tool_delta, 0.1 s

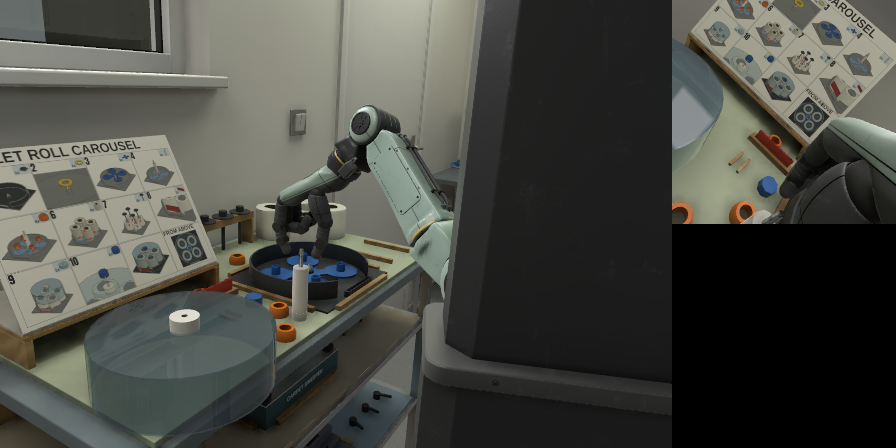R -51 312 925, 0 100 0, -93 0 36, 25, tips 20 25 149, 19 87 150, 8 52 90, -13 49 80. Base. Camera 1342, 1 27 96, 100 -5 0

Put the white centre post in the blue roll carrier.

R499499512500500500500t500500500i500500500m499500500r500499499 B500500500
